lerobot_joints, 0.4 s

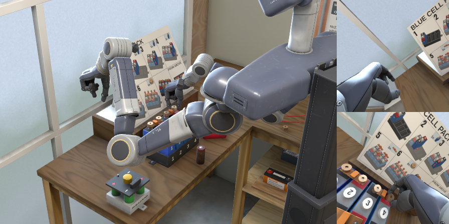R joints 1 41 -35 80 12 -79 18, 583 -12 146, 0 0 -100, 96 29 0, 1, tips 6 35 125, 25 57 126, 7 45 69, -10 42 61, -21 41 56. L joints 45 63 -38 96 33 -105 24, 547 334 324, 0 0 -100, -97 -26 0, 14, tips 15 -26 125, 15 -67 125, 6 -44 74, -10 -40 66, -22 -39 59. Torso joints 632. Base. Camera -666 954 1085, 68 -51 -52, -60 -80 1
{"right_j1.pos": 1.1, "right_j2.pos": 41.3, "right_j3.pos": -34.5, "right_j4.pos": 80.0, "right_j5.pos": 12.1, "right_j6.pos": -78.6, "right_j7.pos": 18.2, "right_grip.pos": 1, "right_thumb_x.pos": 6.1, "right_thumb_y.pos": 34.7, "right_thumb_z.pos": 124.6, "right_index_x.pos": 24.8, "right_index_y.pos": 57.5, "right_index_z.pos": 126.4, "right_middle_x.pos": 6.8, "right_middle_y.pos": 44.7, "right_middle_z.pos": 69.3, "right_ring_x.pos": -10.0, "right_ring_y.pos": 42.0, "right_ring_z.pos": 61.4, "right_little_x.pos": -21.3, "right_little_y.pos": 40.6, "right_little_z.pos": 56.0, "left_j1.pos": 45.2, "left_j2.pos": 62.9, "left_j3.pos": -38.3, "left_j4.pos": 95.7, "left_j5.pos": 33.2, "left_j6.pos": -105.1, "left_j7.pos": 24.4, "left_grip.pos": 14, "left_thumb_x.pos": 15.4, "left_thumb_y.pos": -26.5, "left_thumb_z.pos": 124.6, "left_index_x.pos": 15.3, "left_index_y.pos": -66.9, "left_index_z.pos": 125.2, "left_middle_x.pos": 6.5, "left_middle_y.pos": -43.6, "left_middle_z.pos": 74.1, "left_ring_x.pos": -9.7, "left_ring_y.pos": -40.0, "left_ring_z.pos": 65.8, "left_little_x.pos": -21.5, "left_little_y.pos": -38.8, "left_little_z.pos": 59.4, "t1.pos": 632.1, "forward.pos": 0.0, "left.pos": 0.0, "turn_left.pos": 0.0}

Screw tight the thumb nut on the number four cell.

{"right_j1.pos": 1.1, "right_j2.pos": 41.2, "right_j3.pos": -34.6, "right_j4.pos": 80.0, "right_j5.pos": 12.0, "right_j6.pos": -78.7, "right_j7.pos": 18.2, "right_grip.pos": 0, "right_thumb_x.pos": 19.2, "right_thumb_y.pos": 44.9, "right_thumb_z.pos": 120.7, "right_index_x.pos": 18.4, "right_index_y.pos": 46.2, "right_index_z.pos": 121.5, "right_middle_x.pos": 6.8, "right_middle_y.pos": 44.7, "right_middle_z.pos": 68.5, "right_ring_x.pos": -10.1, "right_ring_y.pos": 41.9, "right_ring_z.pos": 61.4, "right_little_x.pos": -20.9, "right_little_y.pos": 40.6, "right_little_z.pos": 56.2, "left_j1.pos": 45.2, "left_j2.pos": 62.9, "left_j3.pos": -38.3, "left_j4.pos": 95.8, "left_j5.pos": 33.3, "left_j6.pos": -105.1, "left_j7.pos": 24.4, "left_grip.pos": 14, "left_thumb_x.pos": 15.5, "left_thumb_y.pos": -26.3, "left_thumb_z.pos": 124.7, "left_index_x.pos": 15.1, "left_index_y.pos": -66.8, "left_index_z.pos": 125.1, "left_middle_x.pos": 6.4, "left_middle_y.pos": -43.6, "left_middle_z.pos": 73.8, "left_ring_x.pos": -9.7, "left_ring_y.pos": -40.2, "left_ring_z.pos": 65.7, "left_little_x.pos": -21.1, "left_little_y.pos": -38.8, "left_little_z.pos": 58.7, "t1.pos": 632.1, "forward.pos": 0.0, "left.pos": -0.2, "turn_left.pos": 0.0}
